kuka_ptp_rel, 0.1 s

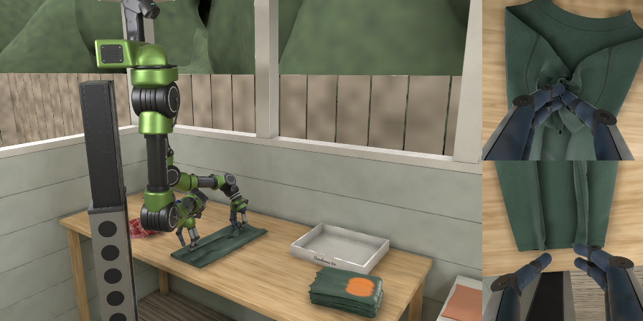R joints -63 -12 98 38 -72 106, 173 100 882, 0 0 -100, 63 -77 0, 32, tips 0 -25 146, 12 24 146, -12 24 147. L joints 25 -1 80 41 -72 94, 450 316 837, 0 0 -100, 64 -77 0, 0, tips 0 7 146, 12 -6 148, -12 -5 147. Torso joints 799. Base. Camera 53 -1507 1659, 22 94 -25, 97 -23 -2

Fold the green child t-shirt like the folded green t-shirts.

R: GRIP(31.7)
L: PTP_REL {A1 -0.01, A2 -0.13, A3 0.78, A4 -0.13, A5 -0.48, A6 0.44}
L: GRIP(0.3)
